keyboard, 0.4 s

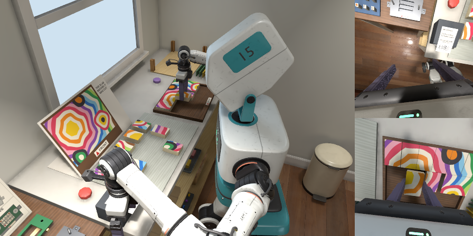R 41 878 1360, 1 100 0, 33 0 95, 55. L -142 752 467, 0 100 0, 7 0 100, 128. Base. Camera 1805, 0 61 79, 100 -1 0

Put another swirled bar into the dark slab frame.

R> f27 w1 q1 j1 x10
